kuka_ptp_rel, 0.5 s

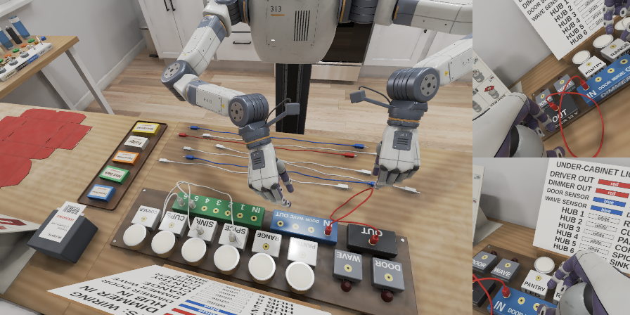R joints 72 16 -70 80 47 -59 74, 677 67 953, 3 50 -87, 100 -2 3, 13, tips 16 27 124, 15 67 125, 6 43 74, -10 40 65, -22 39 60. L joints 95 62 -99 110 61 -60 57, 582 271 941, 0 -3 -100, -100 1 0, 13, tips 15 -27 124, 15 -67 126, 6 -44 74, -10 -40 66, -21 -39 59. Torso joints 652. Base. Camera 1011 91 1485, -61 -25 -75, -25 96 -12

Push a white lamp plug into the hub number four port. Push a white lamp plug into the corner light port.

R: PTP_REL {A1 1.82, A2 14.09, A3 -1.44, A4 14.77, A5 1.82, A6 -10.69, A7 -4.37}
R: GRIP(13.3)
L: PTP_REL {A1 -1.12, A2 -8.12, A3 -3.84, A4 6.87, A5 -11.79, A6 -14.65, A7 10.39}
L: GRIP(12.9)
